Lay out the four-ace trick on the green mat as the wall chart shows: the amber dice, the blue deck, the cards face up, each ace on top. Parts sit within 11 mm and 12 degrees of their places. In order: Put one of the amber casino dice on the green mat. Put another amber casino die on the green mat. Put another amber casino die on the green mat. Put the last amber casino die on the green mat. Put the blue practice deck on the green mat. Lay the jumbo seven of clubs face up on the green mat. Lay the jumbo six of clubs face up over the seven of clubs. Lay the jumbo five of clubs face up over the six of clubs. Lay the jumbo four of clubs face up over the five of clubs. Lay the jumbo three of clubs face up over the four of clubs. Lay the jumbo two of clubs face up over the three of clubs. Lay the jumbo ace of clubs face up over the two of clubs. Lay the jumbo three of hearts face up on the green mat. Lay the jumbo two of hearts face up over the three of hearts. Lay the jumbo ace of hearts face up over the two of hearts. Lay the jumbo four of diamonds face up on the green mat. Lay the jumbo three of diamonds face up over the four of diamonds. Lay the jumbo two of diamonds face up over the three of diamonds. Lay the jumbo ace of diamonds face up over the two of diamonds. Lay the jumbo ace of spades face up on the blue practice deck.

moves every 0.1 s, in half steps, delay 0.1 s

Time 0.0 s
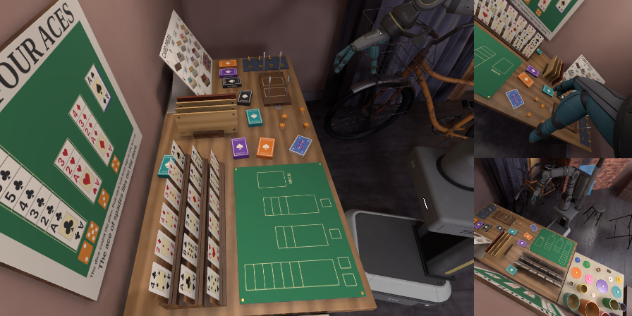C551 R583603415500600500402500519081t513490603i518589604m503590605e674563370

hold
Rm500499500
Ri498500500m500484499
Ri496500500m500463488
Ri496500500m501452468
Ri497500500m502463463
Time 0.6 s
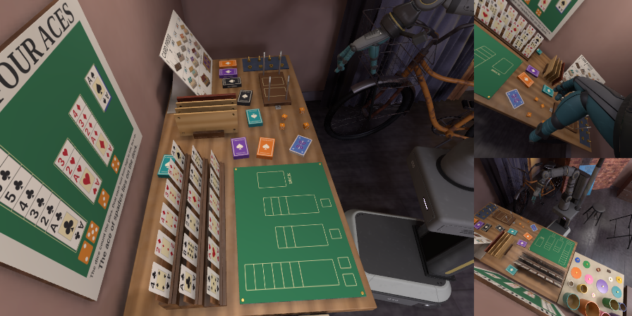C551 R583603415500600500402500519069t513490603i515589604m504554594e674563370

Rm502482472
hold
Rm500498494
Rm500500496
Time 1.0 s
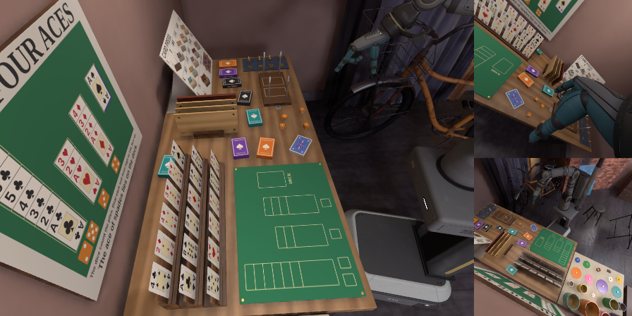C551 R583603415500600500402500519061t513490603i513589604m505536566e674563370

Rm500500496 B504499502
B514497509
R496502503 B527494517
B540491525
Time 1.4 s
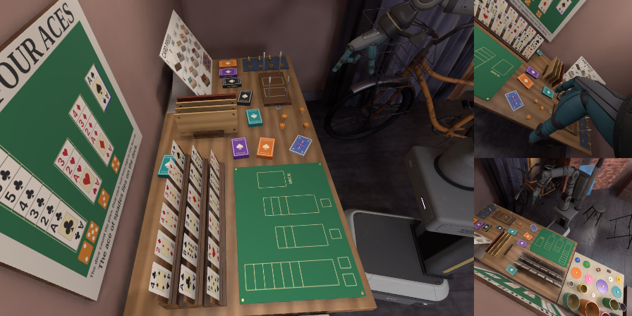C551 R577603415500600500401500517061t513489603i513589604m505536562e668563372

B550489532
R496500502 B557487536
B560487538
B560487538
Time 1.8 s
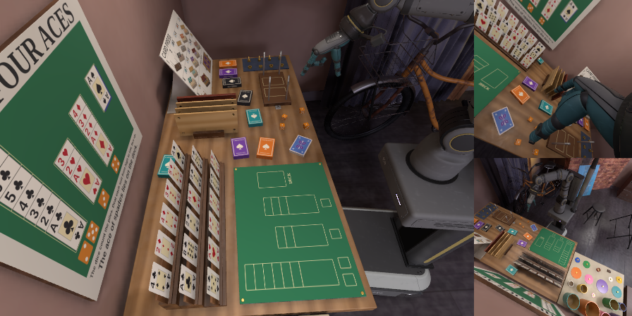C551 R550603413500600500400500507061t513489603i513589604m505536562e646563379

B556488536
B549489531
B539492525
B527494517
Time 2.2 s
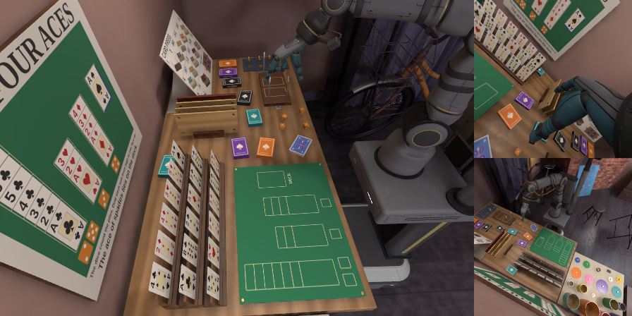C551 R526603408500600500400500497061t513489603i513589604m505536562e625563383

B513497508
hold
hold
hold
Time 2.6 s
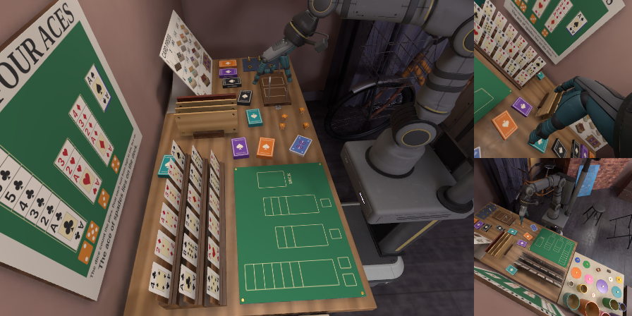C551 R523603406500600500400500496061t513489603i513589604m505536562e622563383

hold
hold
hold
B498501500
B492507500
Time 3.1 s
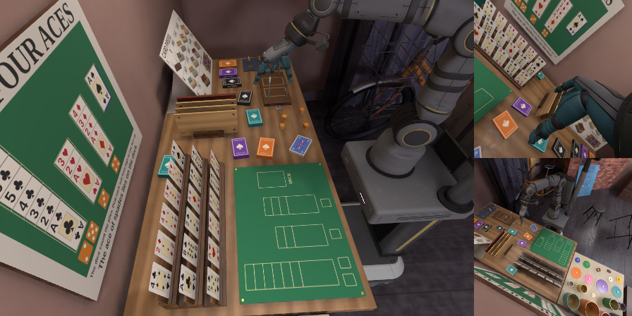C551 R523603407500600500400500496061t513489603i513589604m505536562e622563383

B481517500
B470527500
B462534500
B457537501
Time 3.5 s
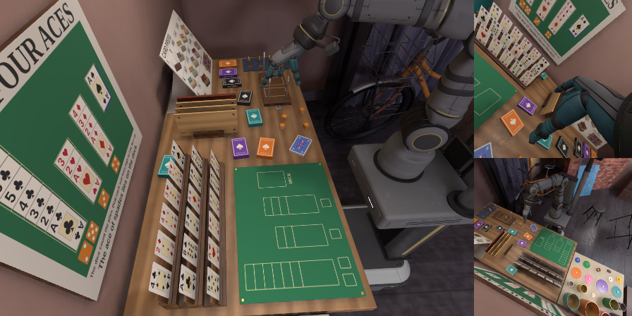C551 R532603399500600500400500496061t513489603i513589604m505536562e634563374

B456539501
B457538500
B462534500
B469527500
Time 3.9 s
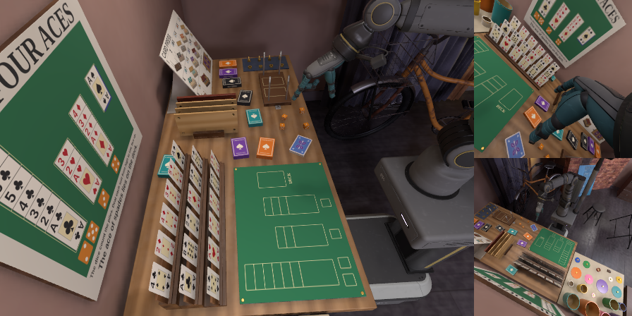C551 R551603383500600500400500496061t513489603i513589604m505536562e652563359

B479518500
B490508500
hold
hold
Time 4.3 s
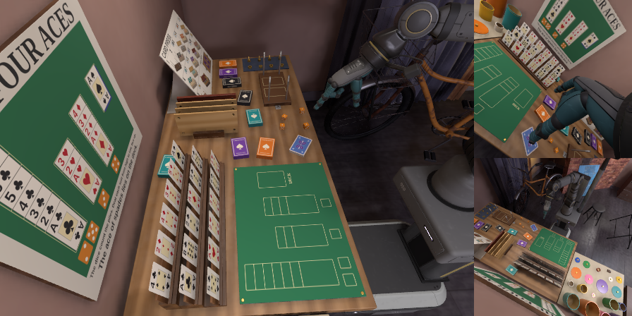C551 R559603377500600500400500496061t513489603i513589604m505536562e658563354

hold
hold
R499512512502498500500t500505501i500496501
R500528526504496500500t500510501i499490501
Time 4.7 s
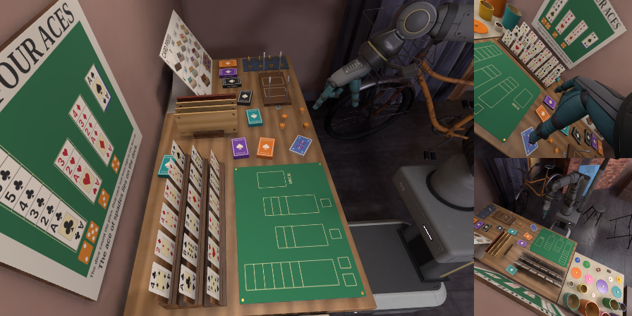C551 R559603377500600500400500496061t513489603i513589604m505536562e658563354

R502552548510494501500t500512501i500488501
R505572567514492501500t500513500i500487500
R508588581516492501500t500512500i500488500
R508594587518490501500t500512500i500487500
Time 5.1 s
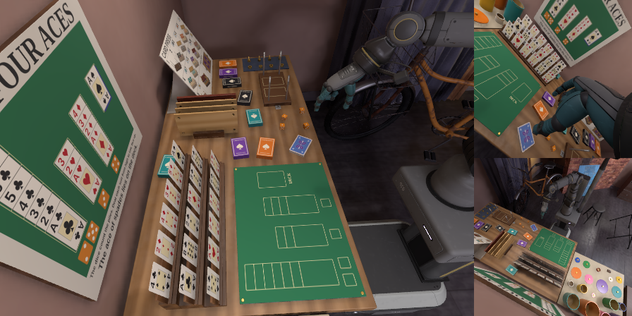C551 R560613387499600506400500492039t513503605i513574605m505536562e656563356

R508596589518490501500t500506500i500496500
R507596591520490501500t501518498i501484498m500500498
R509598591520490503500t500502500i500497500m500501500
R509596591520490503500t500502500i500498500m500500501
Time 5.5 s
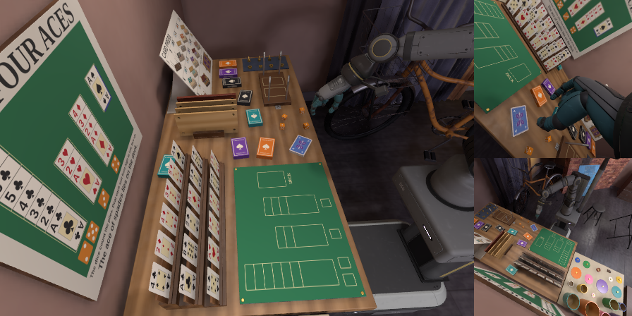C551 R561631403497598518401500485019t513517604i513561605m505536561e648564359

R510596589520490503500t499497501
R508596589518488503500
R508594585518488503500
R508586581518490503500
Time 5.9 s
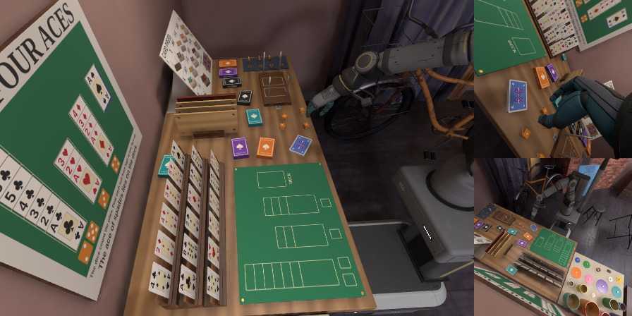C551 R563648420494596528402500478021t513516605i513562605m505536563e638567367

R507568563516492503500
R505546542
R502524522506498502500
R499510510
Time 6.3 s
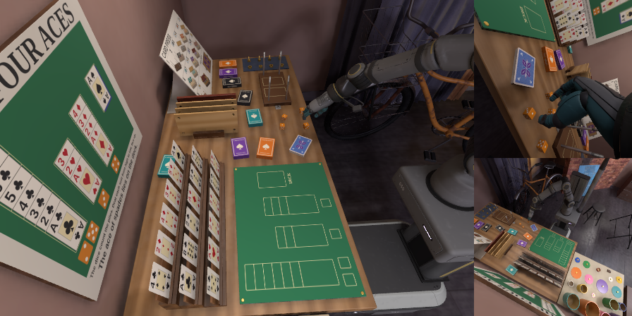C551 R564660431491593535403500474021t512516605i513562605m505536563e633571374

hold
hold
hold
R500510500
R500520502
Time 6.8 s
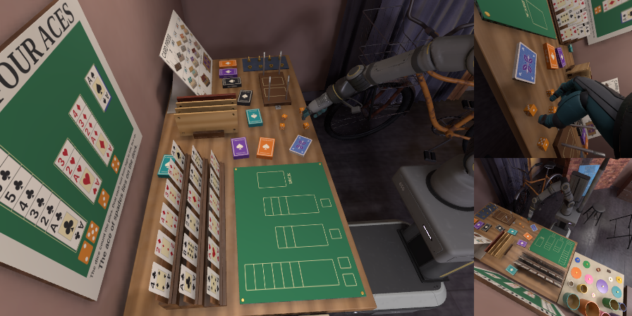C551 R564661432490593536403500474021t512516605i513562605m505536563e633571375

R500536504
R498546506
R498548506
R497542508
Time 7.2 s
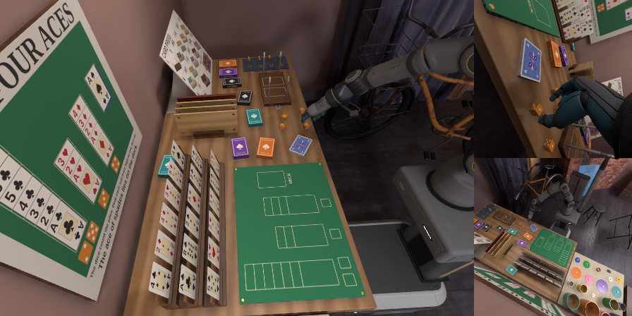C551 R564668433490593536403500474021t512516605i513562605m505536563e630574379

R498530506
R498522506
hold
hold
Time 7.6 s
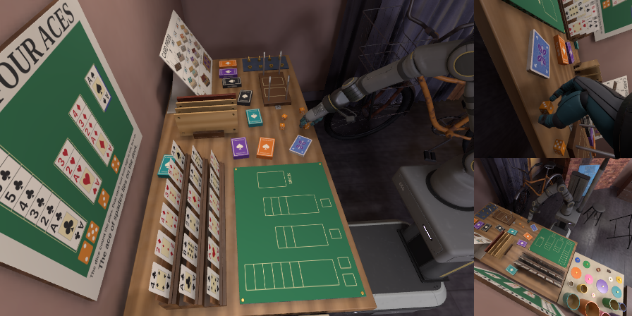C551 R563673434490593536403500474021t512516605i513562605m505536563e629576381

hold
Rt500505499i499498500
Rt500511499i499493500
Rt500514500i500489501
Ri501488500
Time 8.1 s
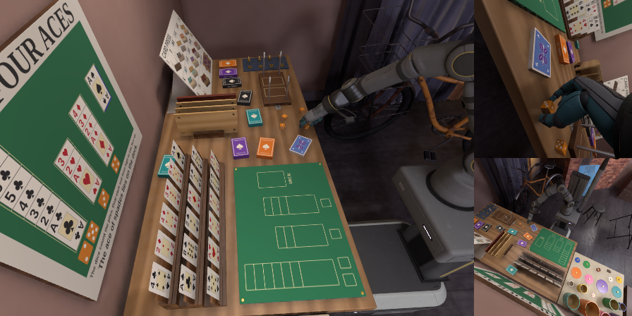C551 R563674434490593536403500474013t512522604i512559605m505536563e629576381

Rt501501499i501497499m500500499
Rt501505498i501493498m500500498
Rt501508497i501493497m500500497
Ri501493498
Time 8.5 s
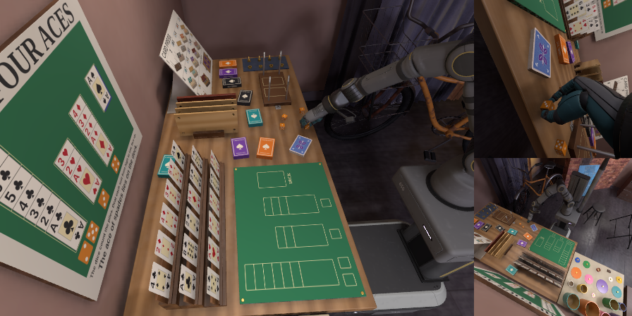C551 R563674434490593536403500474007t513526604i513554605m505536561e629576381

Ri501493498m500500497
Rm500500497
hold
Rm500500497
hold
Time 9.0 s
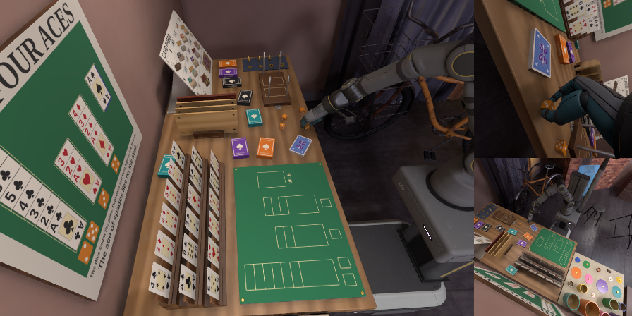C551 R563674434490593536403500474006t513526604i513554605m506536557e629576381

R500490498
R500478494498500500500m500500498
R500466478490500497500
R499462458480502495500
R497464428469504492500t501508498m500501498
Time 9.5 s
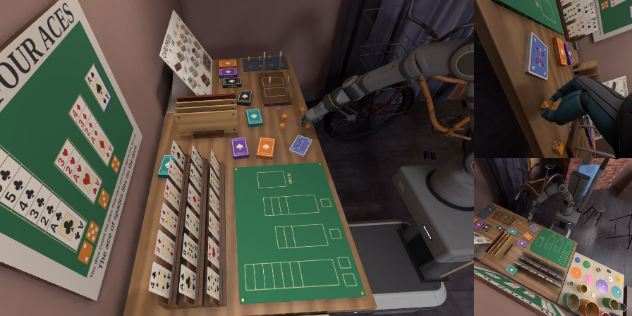C551 R563669431491594533403500474006t513526604i513554605m506536554e630574378

R499470402459506489500
R499478384451508486500
R499486378447508486500
R499492376445508488500
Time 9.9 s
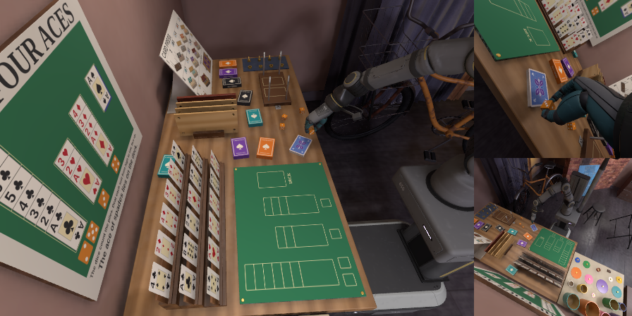C551 R563664412498600508402500478007t513526604i513554605m506537553e632570371

R499496376445508490500
R499498376445508490500
R499500374447506490500
R499502374445506490500
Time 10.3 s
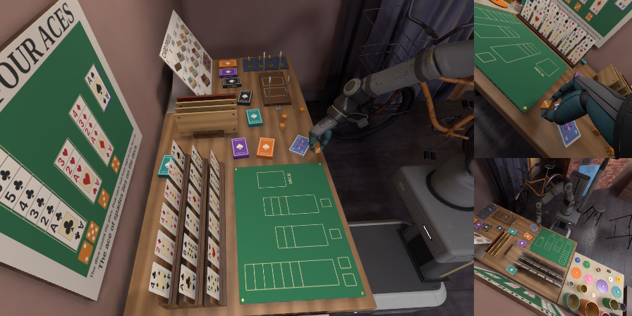C551 R563664388504596474401500483007t513526604i513554605m506537553e633569369

R501504374444508492500
R501504376444508492500
R501506376446508494500
R501508376444506494500
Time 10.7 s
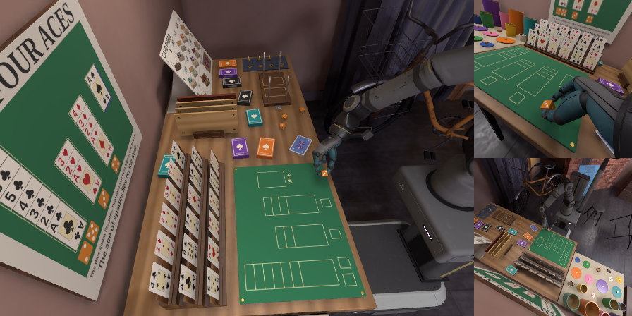C551 R564664364507581442401500488007t513527604i513554605m506537553e631570368

R501512374444508494500
R501514376444508496500
R501518380448508496500
R502522396456506499500
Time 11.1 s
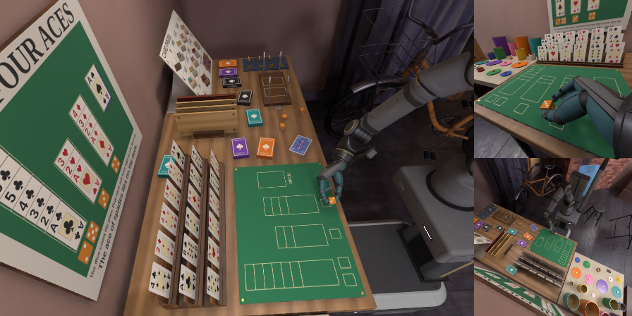C551 R564665340506556418400500493007t513527604i513554605m506537553e623575370

R502526418464506499500
R502528450478504500500
R500528476488502499500
R499524492
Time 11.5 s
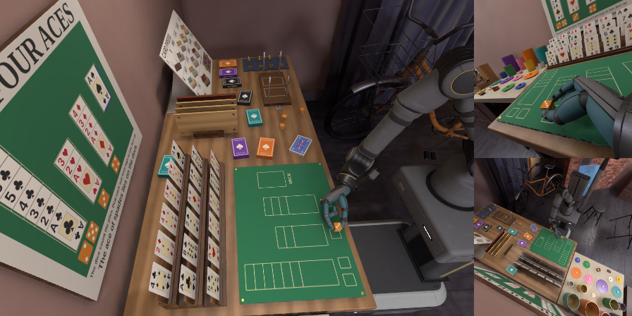C551 R564669326504538408400500496007t513527604i513554605m506537553e615582372

R500518498t501506499i501495499
Rt500502500i500498500
Rt500499500i500501500
Rt500498500i500501500
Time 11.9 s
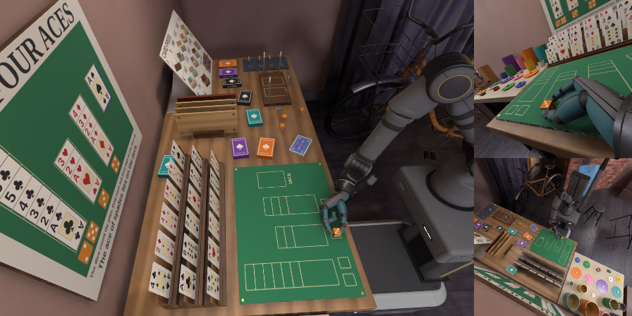C551 R564672325504537407400500496007t513526605i513555606m506537553e613584372

Rt500498500i500502500
Rt500497500i500502500
Rt500496500i500504500
Rt500495500i500503500m500499504
Rm500500505
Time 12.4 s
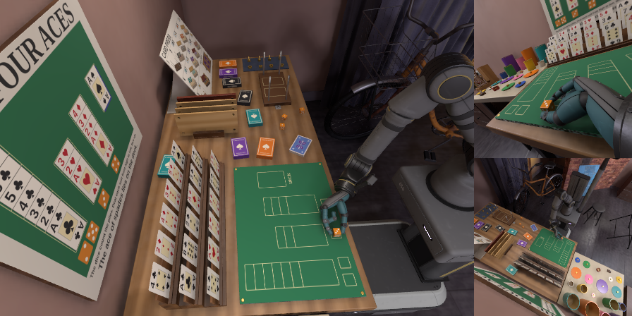C551 R564672325504537407400500496013t513522605i513558606m506537553e613584372

Rm500500506
Rm500500505
Rm500500505
Rm500500502
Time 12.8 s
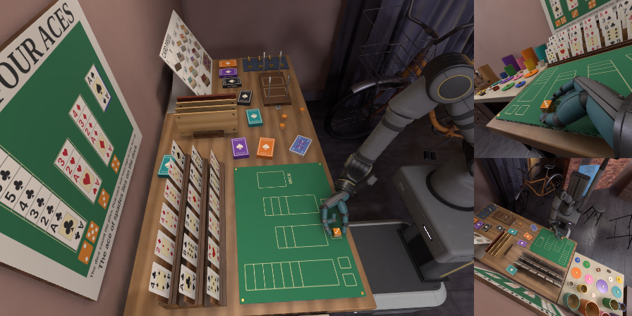C551 R564672325504537407400500496016t513519605i513559606m506537559e613584372

Rm500500502
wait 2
R500490504
R501478510
R502468530502506500500
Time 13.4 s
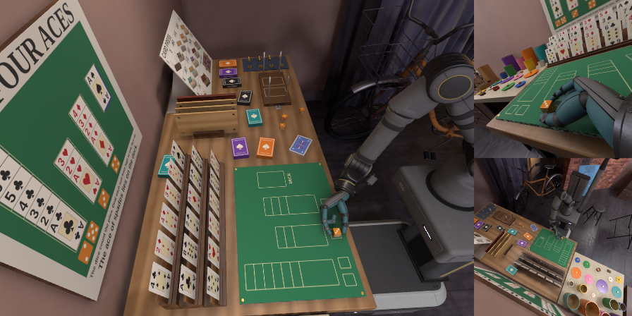C551 R564671325504537407400500496016t513519605i513559606m506537562e615582372

R504466552506514500500t500498500i500502500
R506472585510524499500t500497500i500503500
R510482609514532499500
R511490627516538497500
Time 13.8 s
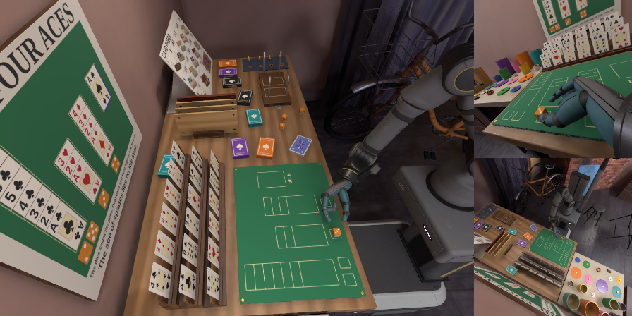C551 R565666336494542409400500506019t513518605i513561606m506537562e623576372

R512494633516540497500
R512496635516540495500
R512498635516542495500
R510498633519542493500
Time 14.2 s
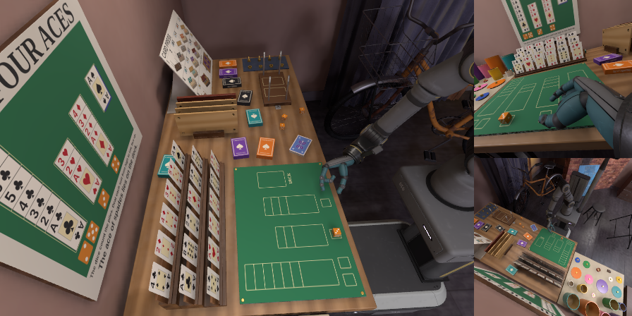C551 R567665361473551418405500531021t513517605i513562606m506537562e630572374

R510498633517542491500
R510496633517540491500
R510496633515542491500
R510498633515542489500
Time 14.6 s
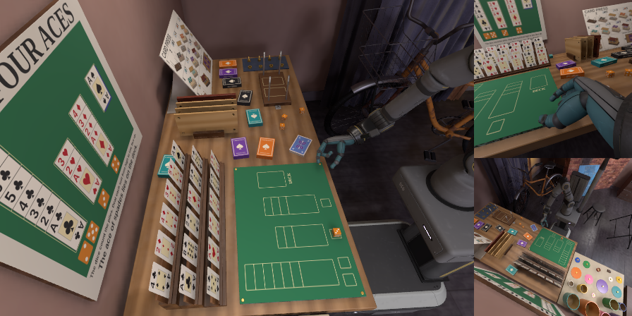C551 R568665386456561433416500555021t513517605i513562606m506537562e635571375

R510498633515542487500
R508498633515542487500
R508498633513542487500
R508498631511542485500
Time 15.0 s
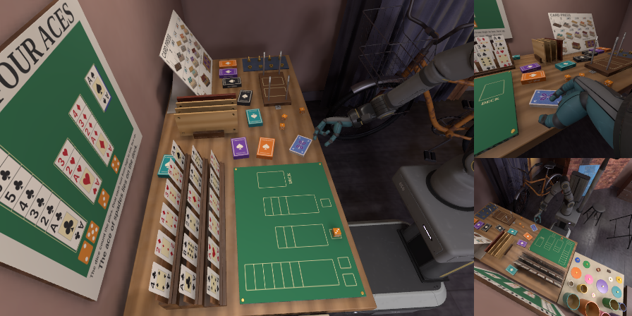C551 R570665412446569452434500575021t513517605i513562606m506537562e636571377

R508498631511542485500
R506498633509544485500
R504498633509542485500
R505498627507542482500
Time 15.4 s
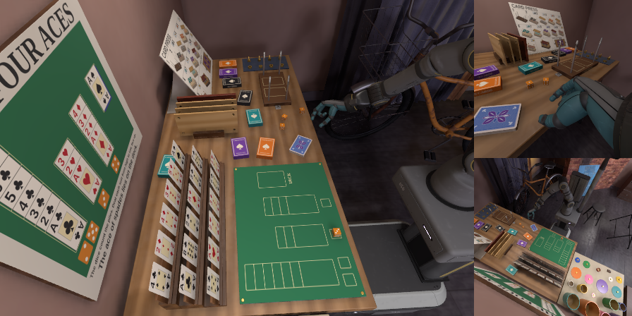C551 R572665437443577472456501590021t513516605i513562606m506537562e633573380

R503498619507538482500
R503496594505530486500
R501498566505522492500
R500498534
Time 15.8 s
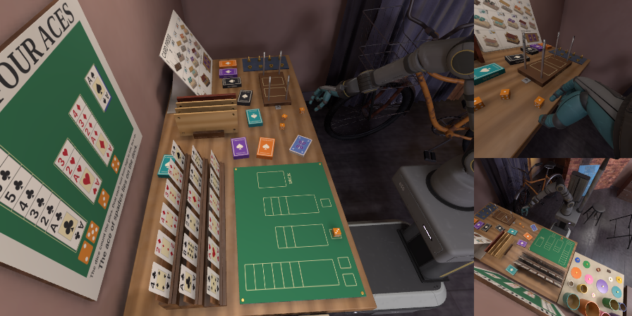C551 R573665457446583486476501597021t513516605i513562606m506537562e630577384

R497500514502506498500
hold
hold
hold
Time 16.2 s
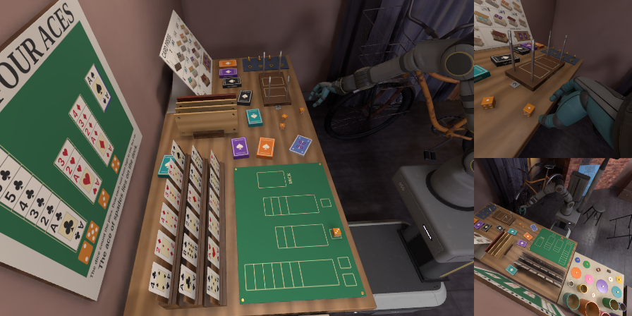C551 R573665461446584489480500598021t513516605i513562606m506537562e629578384

hold
R492506497
R482514495500502500500
R471524492500504500500
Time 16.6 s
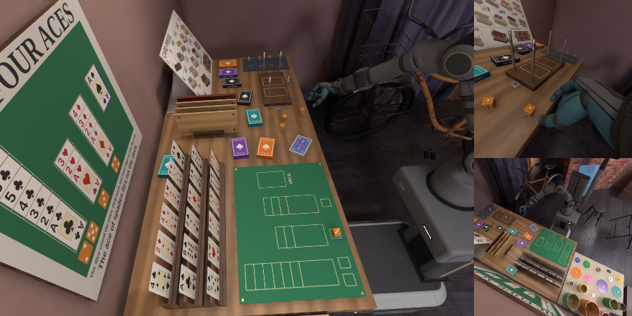C551 R572666460446584489481500598021t513516605i513562606m506537562e629578385

R465530489500506500500
R463530489500506500500
R469528492
R478522494
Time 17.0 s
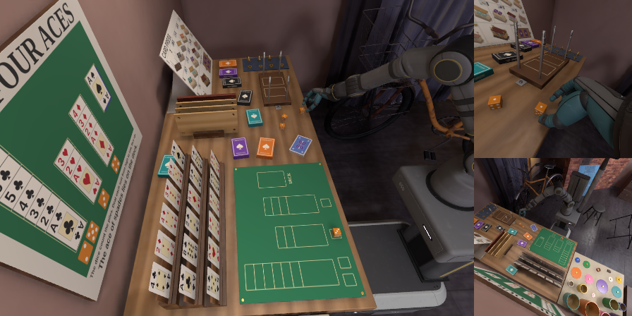C551 R565671459446584491484500599021t513516605i513562606m506537562e623582384

R486516497
hold
R496504500
hold
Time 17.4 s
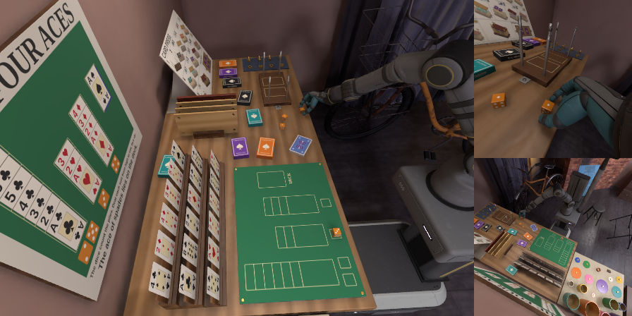C551 R564674458446584491484500599021t513516605i513562606m506537562e621583384

R500500500t500504500i500496500
Rt500510500i500490500
Rt500513500i500487500
Rt500503499i500496499
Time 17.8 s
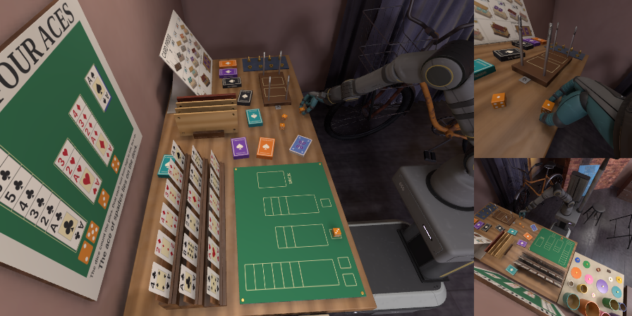C551 R564674458446584491484500599009t513524605i513555606m506537562e621583384

Rt501506498i501493498m500500499
Rt501508497i502492497m500500497
Ri501492498
Rm500500497
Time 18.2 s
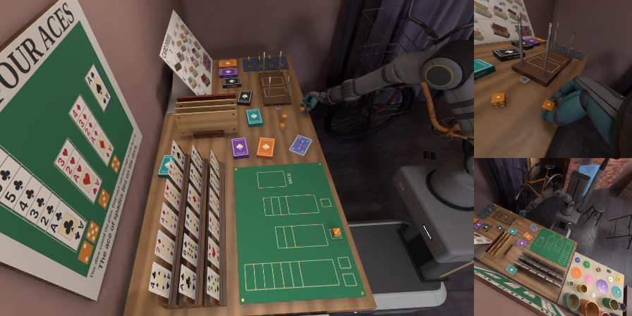C551 R564674458446584491484500599007t513525604i513553605m506537560e621583384

Rm500500497
hold
Rm500500497
hold
R500498500
R500488498m500500498
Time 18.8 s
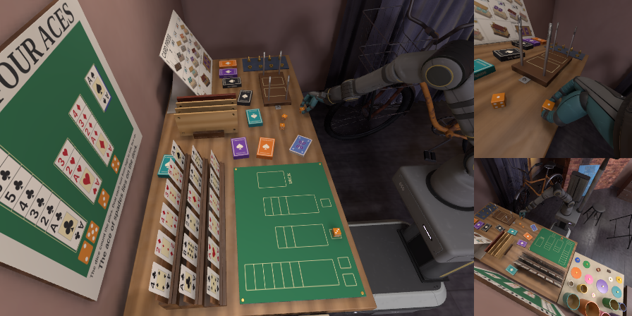C551 R564674458446584491484500599007t513526604i513553605m506537556e621583384

R498476494500498498500
R498464472503490488500e538468495
R496460448504480478500m500501498e551458488
R496464421508468469500e533458460
